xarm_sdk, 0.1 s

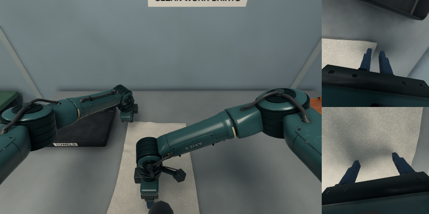R 337 31 838, -1 1 -100, -100 -1 1, 83. L 674 147 842, 37 0 -93, 93 1 37, 20. Base. Head 0 40. Camera 114 0 1383, 77 0 -64, 0 -100 0
right.set_servo_cartesian([336.7, 31.2, 838.3, 179.3, 0.4, -89.7])
right.set_gripper_position(638)
left.set_servo_cartesian([674.1, 146.6, 842.1, 158.5, 0.0, 90.5])
left.set_gripper_position(155)
base.move(0.0, 0.0, 0.0)
head.move(0.0, 40.1)

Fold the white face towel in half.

right.set_servo_cartesian([334.4, 24.1, 856.7, 179.3, 0.3, -89.7])
right.set_gripper_position(362)
left.set_servo_cartesian([668.0, 146.7, 862.6, 159.0, 0.1, 90.5])
left.set_gripper_position(201)
base.move(-0.1, 0.0, 0.0)
